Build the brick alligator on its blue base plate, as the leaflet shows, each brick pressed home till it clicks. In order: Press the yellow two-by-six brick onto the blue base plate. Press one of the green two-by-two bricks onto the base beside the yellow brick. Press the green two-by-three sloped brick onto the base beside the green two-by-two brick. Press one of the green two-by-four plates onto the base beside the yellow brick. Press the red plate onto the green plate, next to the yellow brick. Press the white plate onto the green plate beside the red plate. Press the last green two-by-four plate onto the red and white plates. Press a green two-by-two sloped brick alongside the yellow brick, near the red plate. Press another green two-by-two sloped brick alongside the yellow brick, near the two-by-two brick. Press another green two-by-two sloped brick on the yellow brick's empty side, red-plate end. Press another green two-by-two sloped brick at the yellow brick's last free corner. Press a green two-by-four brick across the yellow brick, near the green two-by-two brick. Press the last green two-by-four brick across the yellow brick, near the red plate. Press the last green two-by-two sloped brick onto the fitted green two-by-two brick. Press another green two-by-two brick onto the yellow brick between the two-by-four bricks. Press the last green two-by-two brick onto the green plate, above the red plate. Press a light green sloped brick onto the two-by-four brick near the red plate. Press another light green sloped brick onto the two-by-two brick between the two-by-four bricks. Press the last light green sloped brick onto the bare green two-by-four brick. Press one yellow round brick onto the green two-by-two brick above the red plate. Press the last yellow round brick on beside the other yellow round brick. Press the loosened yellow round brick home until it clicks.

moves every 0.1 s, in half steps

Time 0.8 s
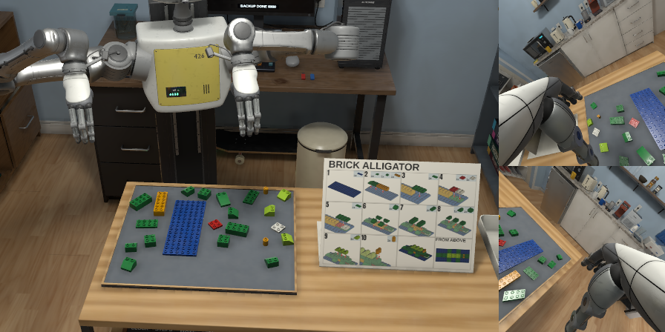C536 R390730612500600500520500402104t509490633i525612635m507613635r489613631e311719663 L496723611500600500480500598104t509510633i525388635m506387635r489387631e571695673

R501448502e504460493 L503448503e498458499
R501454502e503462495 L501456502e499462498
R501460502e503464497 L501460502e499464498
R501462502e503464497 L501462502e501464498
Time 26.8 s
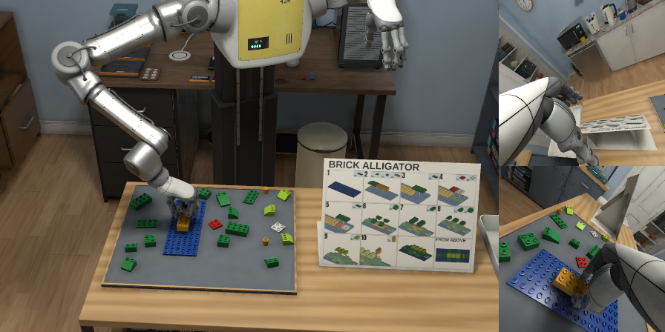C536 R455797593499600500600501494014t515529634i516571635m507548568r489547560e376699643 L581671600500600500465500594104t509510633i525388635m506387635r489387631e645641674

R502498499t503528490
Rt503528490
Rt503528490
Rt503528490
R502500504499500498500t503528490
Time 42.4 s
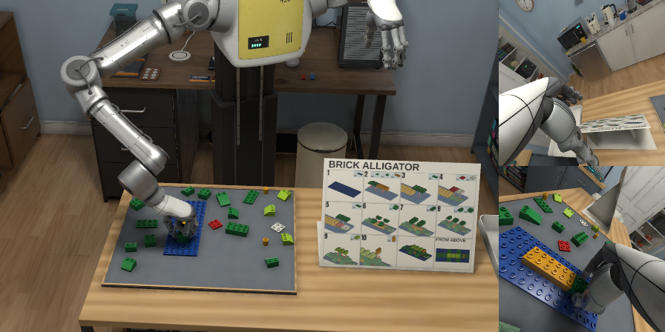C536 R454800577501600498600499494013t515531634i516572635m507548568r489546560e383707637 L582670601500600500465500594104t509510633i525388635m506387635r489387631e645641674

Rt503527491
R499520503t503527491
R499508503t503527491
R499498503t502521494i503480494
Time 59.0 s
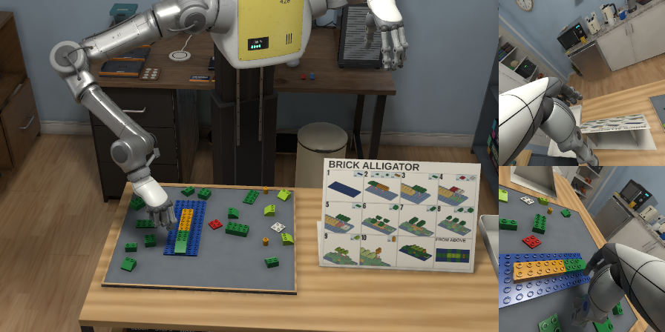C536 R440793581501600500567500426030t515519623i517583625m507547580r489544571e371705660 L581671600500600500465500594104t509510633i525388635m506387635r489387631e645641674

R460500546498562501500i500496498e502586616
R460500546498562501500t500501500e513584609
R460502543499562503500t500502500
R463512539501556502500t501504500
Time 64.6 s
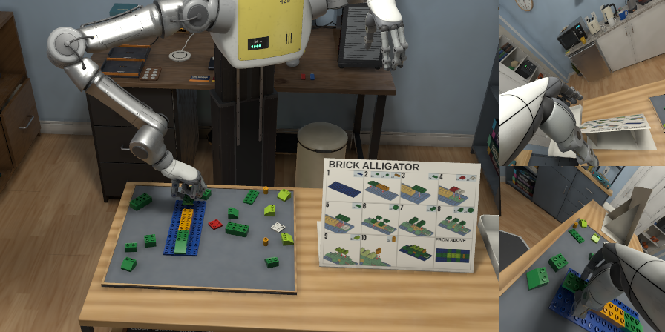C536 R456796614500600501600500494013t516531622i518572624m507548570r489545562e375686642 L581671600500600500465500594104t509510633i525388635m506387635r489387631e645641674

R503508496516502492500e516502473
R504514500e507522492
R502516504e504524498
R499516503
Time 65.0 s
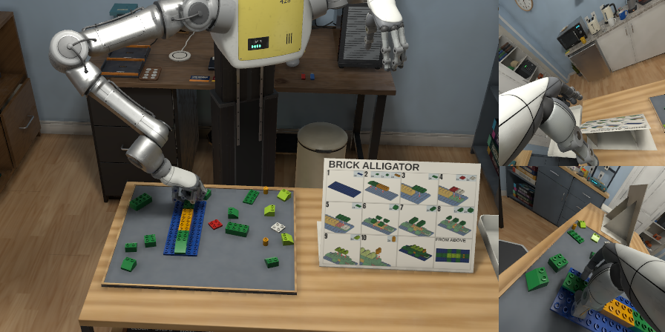C536 R456799613505599510600496493013t516531622i518572624m507548570r489545562e377687639 L581671600500600500465500594104t509510633i525388635m506387635r489387631e645641674

R500512500
R502508499
R503508501
R501508502
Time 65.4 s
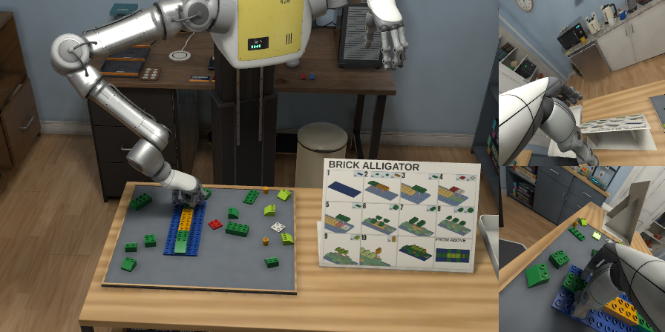C536 R456802613505599510600496493013t516531622i518572624m507548570r489545562e377690639 L581671600500600500465500594104t509510633i525388635m506387635r489387631e645641674

R501504502
hold
hold
hold
R501504502
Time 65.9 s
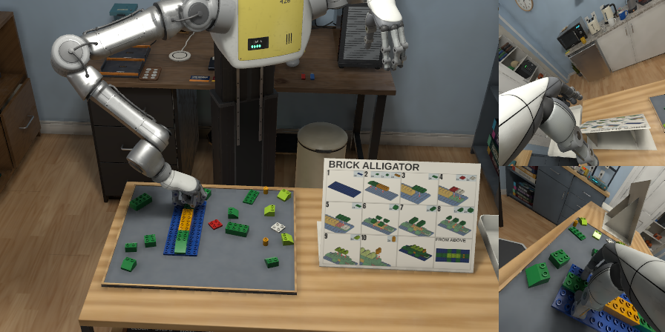C536 R456802613505599510600496493013t516531622i518572624m507548570r489545562e377690639 L581671600500600500465500594104t509510633i525388635m506387635r489387631e645641674

R501506502
R499508503
R499510503
hold
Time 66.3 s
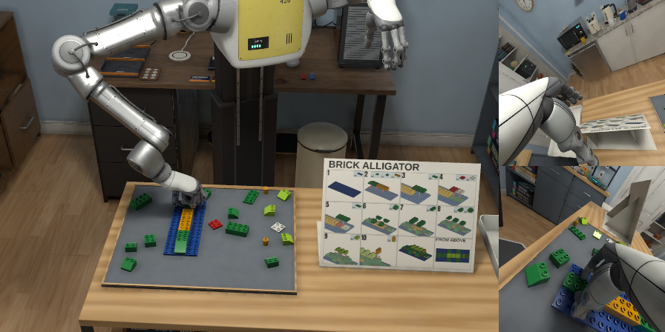C536 R456803613505599510600496493013t516530622i518571623m507548570r489545562e377691639 L582670601500600500465500594104t509510633i525388635m506387635r489387631e645641674

hold
R499502503t501508499i501493498
R499498503t501508499m500500501
Rt500502499i500497499m500500501
Rt500499500i500500499m500500499
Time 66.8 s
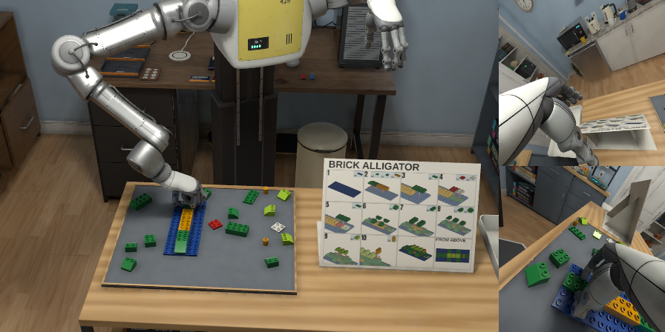C536 R456803613505599510600496493013t516530622i518572623m507548570r489545562e377691639 L581671600500600500465500594104t509510633i525388635m506387635r489387631e645641674

Ri500501500m500500499
Rt500498500i500501500
Rt500498500i500501500
Rt499496500i499504500
hold
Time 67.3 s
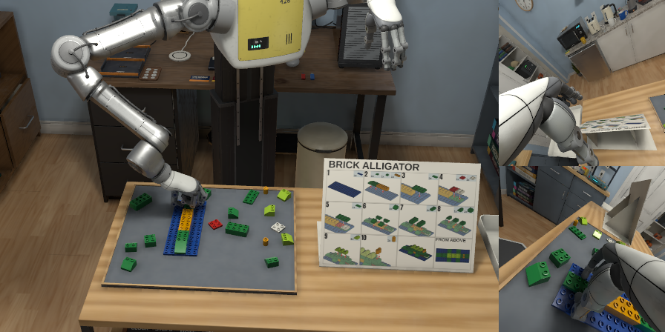C536 R456803613504599510600496493017t516528622i518574623m507548569r489545562e377691639 L581671600500600500465500594104t509510633i525388635m506387635r489387631e645641674

hold
Rm500499504r500499503
R501496502t500499500
R501492502m500500504r500499504
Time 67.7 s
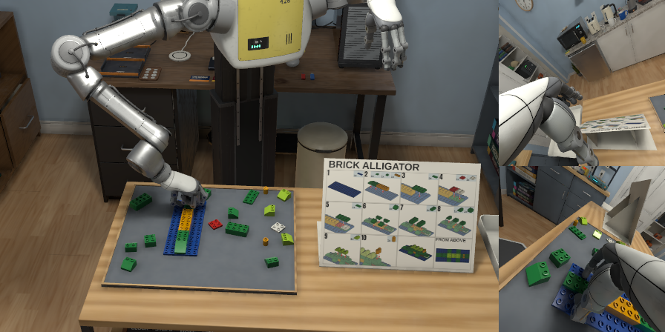C536 R456803613504599510600496493020t516525622i517576623m507547573r489544565e377690639 L581671600500600500465500594104t509510633i525388635m506387635r489387631e645641674

R501490502t500499500m500500505r500499504
R503488505491502504500m500500505r500499505e494500511
R506486508480502509500i500501501m500500506r500499505e484510532
R509484509484500508500t500504501i500497501r500500503e484514532
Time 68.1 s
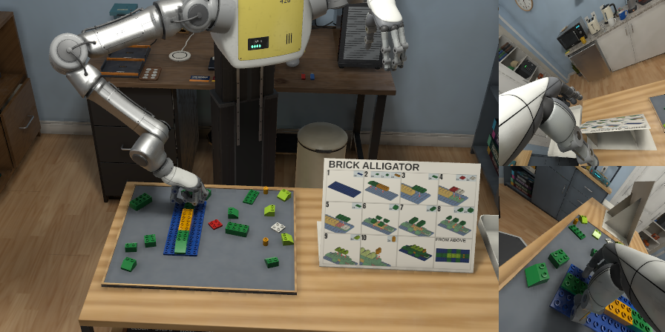C536 R456800613500600502600500492021t515525622i517577623m507547579r489543571e375690642 L581671600500600500465500594104t509510633i525388635m506387635r489387631e645641674

R505486506492500502500i500496501
Rt501505500i501495500
Rt501505500i501495500
Rt501506500i501495500
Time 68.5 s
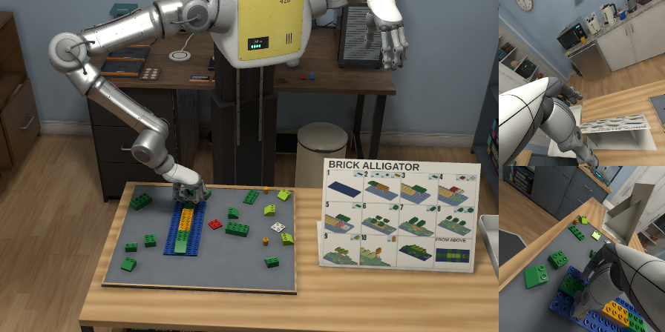C536 R457799613500600500600500492012t516531622i518571624m507547580r489543571e374691644 L581671600500600500465500594104t509510633i525388635m506387635r489387631e645641674

R502500504t501505500i500495500
Rt501506500i500495500
R502500504t501506500i500495500
R501502502t501505500i501495500
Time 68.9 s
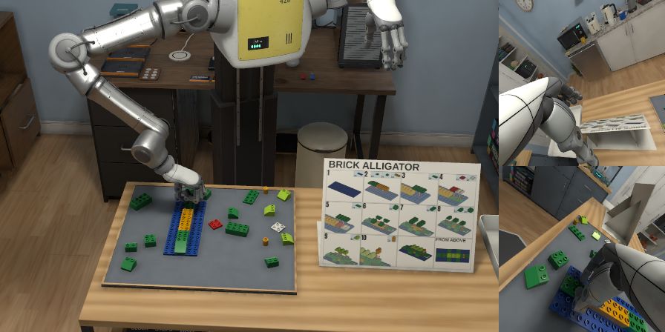C536 R457800613500600500600500492001t518538623i518565624m507547580r489543571e374691645 L581670600500600500465500594104t509510633i525388635m506387635r489387631e645641674

R501502502t501505500i501495500
Rt501505500i501495500
R502500504t501505500i500495500
R502502504t501504500i500495500
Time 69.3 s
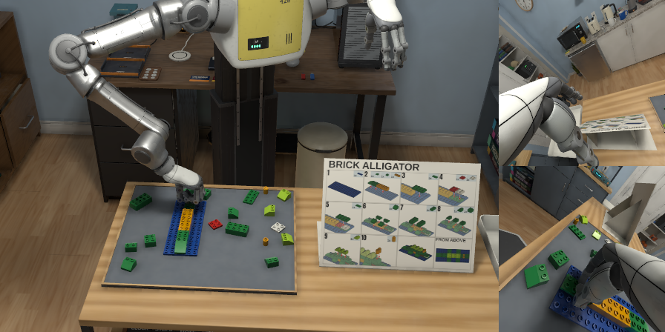C536 R457800613500600500600500492000t519544623i519559624m507547580r489543571e374692645 L581671600500600500465500594104t509510633i525388635m506387635r489387631e645641674

R501502502t500503499i500497499
R499504503t501510496i502491495m500500497r500500498
R499506503t501509496r500500497
R500514504t500503499i500497499m500500496r500500497
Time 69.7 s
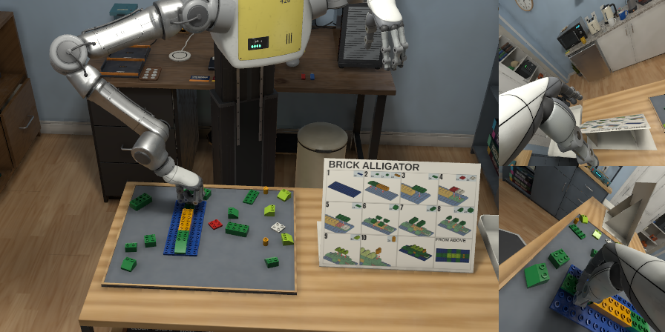C536 R457801613500600500600500492000t519546622i520557623m507547578r489544569e374692644 L581671600500600500465500594104t509510633i525388635m506387635r489387631e645641674

R502524504t501507497i501493497m500500497r500500497
R499532503t501514495i502487494m500500497r500500497
R499536503t502520492i503484491m500500497r500500497
R498538505t502520493m500500497r500500497
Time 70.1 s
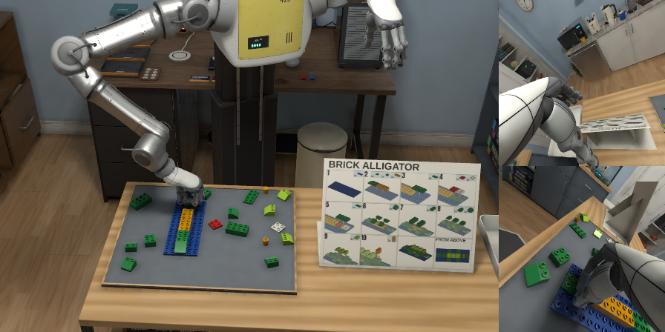C536 R457802613500600500600500492000t519545620i521554620m507547574r489544565e375694644 L582670601500600500465500594104t509510633i525388635m506387635r489387631e645641674

Rt502520494m500500497r500501497
R498524505t502520494m500500497r500501497
R498510505t502520494m500500497r500501497
R498494505t502519494m500500497r500501498
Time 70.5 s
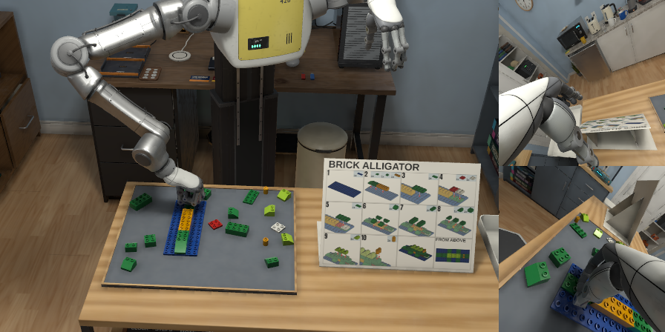C536 R457802613499600501600501492000t519546621i521555621m507547570r489545562e375693644 L582671600500600500465500594104t509510633i525388635m506387635r489387631e645641674

R500480504t502519492m500501498
R500470500t501514494i502488493m500501500r500500501
R500468496t500502498i500499498m500499506r500499505
R502476490t498491500i498509501m500498507r500497507
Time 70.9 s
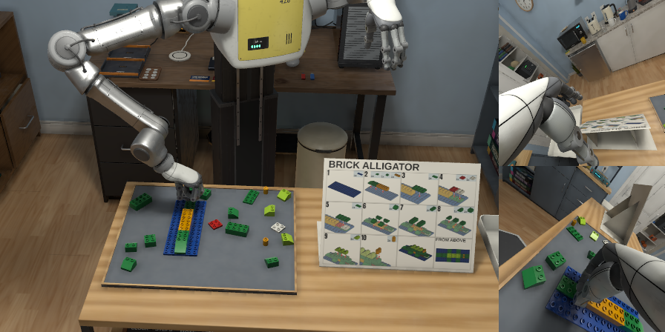C536 R456797612500600500600500492000t519546622i520556622m507548570r489545563e374689644 L581670600500600500465500594104t509510633i525388635m506387635r489387631e645641674

R500484487t498488500i498511501m499500506r500498507
R501490488m499501505r500500506
Ri499505501
hold
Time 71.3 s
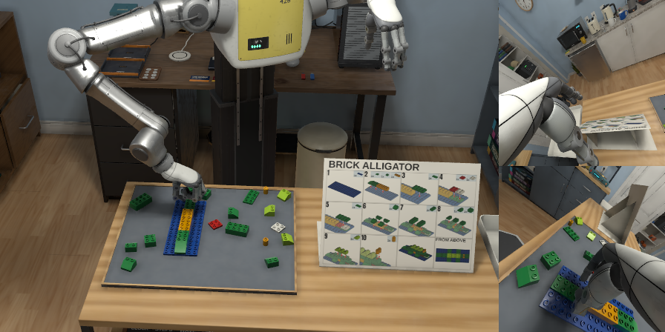C536 R456795609500600500600500492007t517534622i518568624m506547578r489544571e375687642 L581671600500600500465500594104t509510633i525388635m506387635r489387631e645641674

Rm500500502
Rt500499501i500501500
R506498499498496501500t499495501i499504500
R513496494500490500500t499492500i499507499m500500501
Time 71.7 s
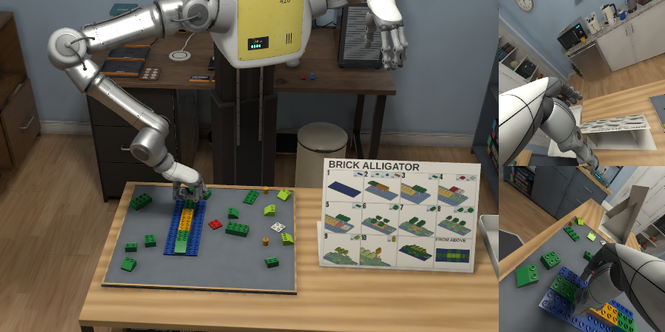C536 R457795609500600500600500493010t517532622i518570624m507547580r489544572e375687642 L581670600500600500465500594104t509510633i525388635m506387635r489387631e645641674

R531498477501470502500t499490500i499510500
R557500458499446503500i499507500
R577500444500432500500
R585500440500426500500
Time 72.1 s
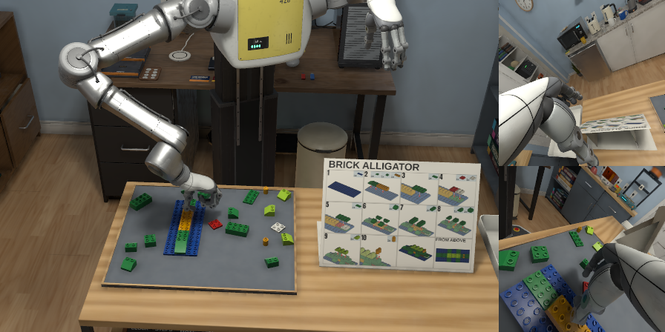C536 R469796599500600499594500534024t515523622i517579624m507547580r489544572e385692628 L581671600500600500465500594104t509510633i525388635m506387635r489387631e645641674

R567504455500440500500t500499500
R540512477501464502500
R516510492501484502500
R506504499
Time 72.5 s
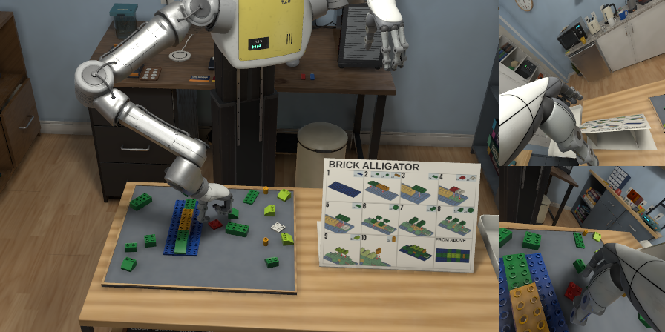C536 R477798594500600500583500555025t515522622i517579624m507547580r489544572e396701618 L582671600500600500465500594104t509510633i525388635m506387635r489387631e645641674

hold
hold
hold
R501498502
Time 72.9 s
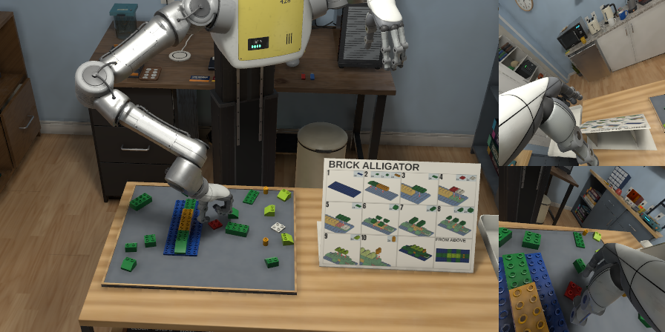C536 R477798594499600500583501556025t515522622i517579624m507547580r489544572e397701618 L581671600500600500465500594104t509510633i525388635m506387635r489387631e645641674

R501500502
R498508501499500498500
R498518501499498498500
R500524500
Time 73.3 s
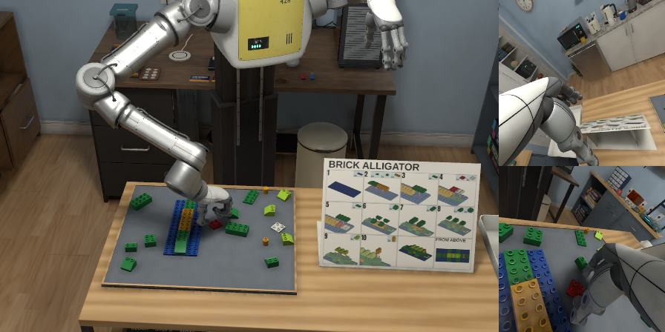C536 R477801594500600500583500556025t515522622i517579624m507547580r489544572e397702618 L581670600500600500465500594104t509510633i525388635m506387635r489387631e645641674

R501524502
R501518502
R501510502
R500506504
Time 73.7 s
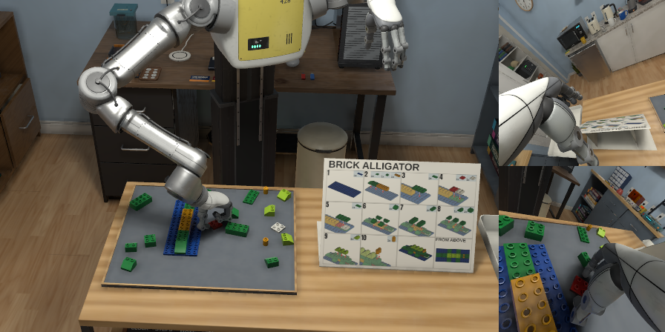C536 R477805593500600500583500556025t515522622i517579624m507547580r489544572e399705618 L581671600500600500465500594104t509510633i525388635m506387635r489387631e645641674

R500504504
R501502502
R501500502500500500500t500502500i500498500
Rt501505500i501495500
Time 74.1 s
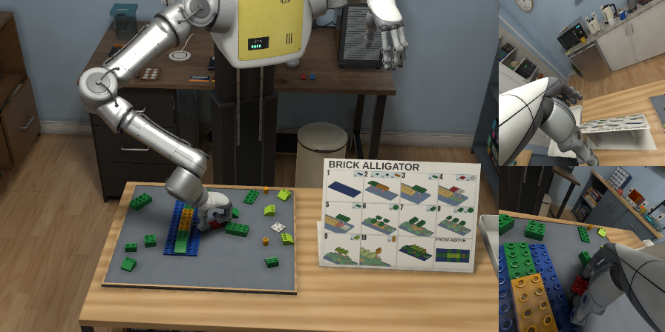C536 R477806594501600500583500556023t515523622i517578623m507547580r489544572e399706618 L581670600500600500465500594104t509510633i525388635m506387635r489387631e645641674

hold
Rt501505500i501495500
Rt501505500i500495500
Rt501505500
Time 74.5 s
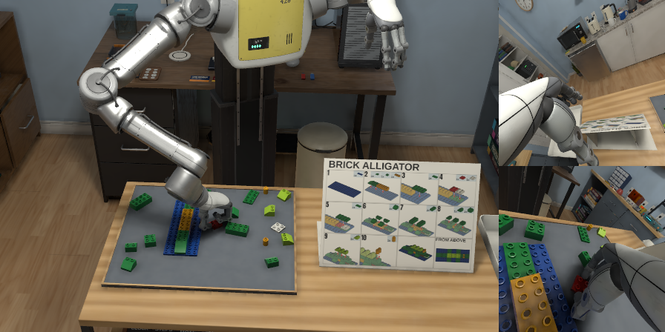C536 R477805594501600500583500556015t516529622i517574624m507547580r489544572e399706618 L582671600500600500465500594104t509510633i525388635m506387635r489387631e645641674

Rt501505500i501495500
Rt500502499i500498499
Rt500504498i501495498m500500497r500500497
Rt500504499
R501498502t500504499m500500496r500500497
R501492502t500504499i501495499m500500497r500500497
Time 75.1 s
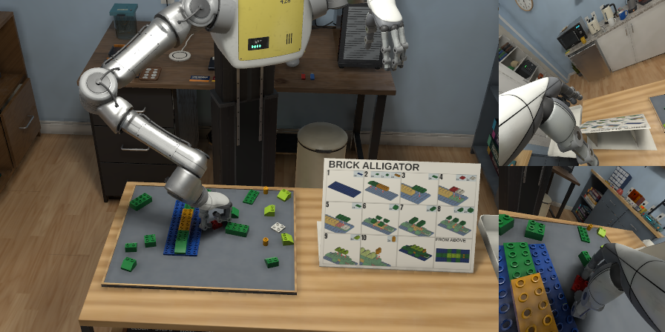C536 R477806594500600500583500556013t516531622i518573623m507547578r489544569e399706618 L581671600500600500465500594104t509510633i525388635m506387635r489387631e645641674

R499484503t500504499m500500497r500500497
R495474504500504500500t500504499m500500497r500500497
R490466511500512500500t500505499i500496499m500500497r500500497
R472458524500526500500
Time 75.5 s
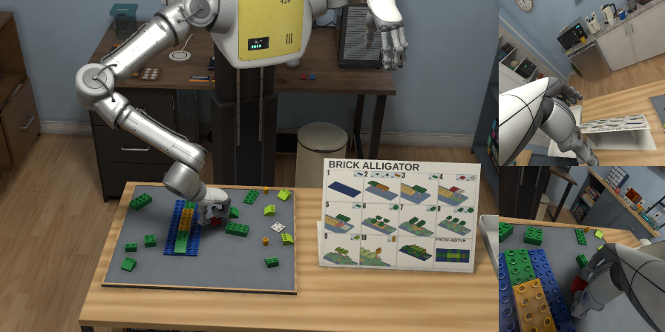C536 R476801594500600500585500553013t516531622i518572623m507547573r489544565e396702619 L581671600500600500465500594104t509510633i525388635m506387635r489387631e645641674

R456458538500540500500t500505499m500500497r500501498
R440474550500554500500
R433492554499560498500
R439498549499556498500i501495498m500501499r500501499
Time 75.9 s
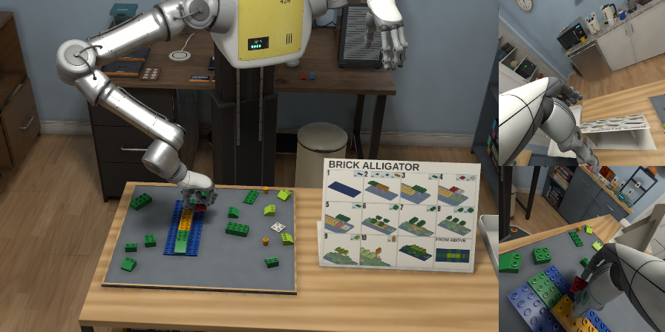C536 R463795603500600500598500518012t516531622i518572624m507547570r489545563e382689632 L581670600500600500465500594104t509510633i525388635m506387635r489387631e645641674

R453498540499546498500
R472502529500528500500
R488502517500514500500
R496502506
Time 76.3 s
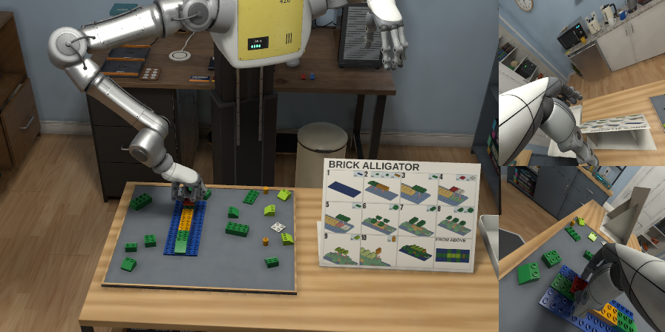C536 R456795609500600500600500495013t516531622i518572623m507548570r489546562e375686641 L581670600500600500465500594104t509510633i525388635m506387635r489387631e645641674

hold
R502498504500500500500
R502498504
R502500504502502499500
